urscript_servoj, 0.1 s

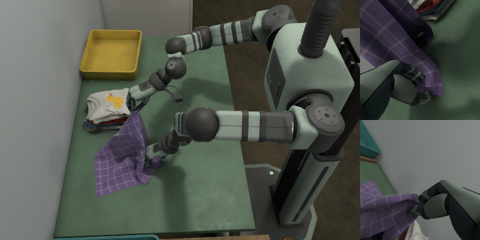R joints 57 27 131 109 59 60 -78, 569 -31 1002, 36 12 -92, 87 31 38, 0, tips 12 31 105, 18 41 105, 4 41 106, -10 38 102. L joints 98 1 39 95 38 33 -2, 509 37 793, 0 0 -100, -100 7 0, 28, tips 12 -19 104, 18 -60 105, 4 -60 105, -11 -60 102. Torso joints 757. Base. Camera 449 741 1920, -3 -62 -79, -100 5 -1
servoj([1.0005, 0.4640, 2.2837, 1.8962, 1.0296, 1.0422, -1.3574]) # right
rq_move(255) # right
set_thumb([0.012, 0.031, 0.105]) # right
set_index([0.018, 0.041, 0.105]) # right
set_middle([0.004, 0.041, 0.106]) # right
set_ring([-0.010, 0.038, 0.102]) # right
servoj([1.7169, 0.0194, 0.6861, 1.6547, 0.6579, 0.5714, -0.0405]) # left
rq_move(165) # left
set_thumb([0.012, -0.019, 0.104]) # left
set_index([0.018, -0.060, 0.105]) # left
set_middle([0.004, -0.060, 0.105]) # left
set_ring([-0.011, -0.060, 0.102]) # left
set_torso([0.757])
set_base([0.000, 0.000, 0.0000])

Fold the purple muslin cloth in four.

servoj([1.0016, 0.4634, 2.2843, 1.8947, 1.0299, 1.0411, -1.3577]) # right
set_thumb([0.017, 0.065, 0.087]) # right
set_index([0.015, 0.021, 0.095]) # right
set_middle([0.004, 0.031, 0.100]) # right
servoj([1.7104, 0.0182, 0.6822, 1.6511, 0.6536, 0.5765, -0.0415]) # left
rq_move(183) # left
set_thumb([0.013, -0.023, 0.104]) # left
set_index([0.018, -0.057, 0.105]) # left
set_middle([0.004, -0.055, 0.105]) # left
set_ring([-0.011, -0.055, 0.102]) # left
set_base([0.000, 0.000, 0.0003])
